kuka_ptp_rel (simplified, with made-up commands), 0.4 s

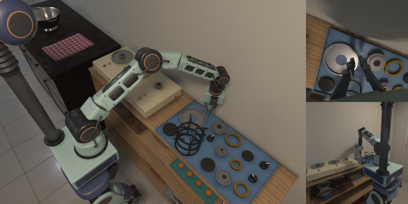R joints 2 56 -31 67 28 64 -71, 621 -203 69, -1 0 -100, 60 -80 0, 18. Torso joints 405. Base. Camera -72 -527 980, 43 49 -76, 75 -66 1

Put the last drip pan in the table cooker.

PTP_REL {A1 -0.34, A2 2.62, A3 -0.45, A4 0.76, A5 2.17, A6 -2.65, A7 -1.23}
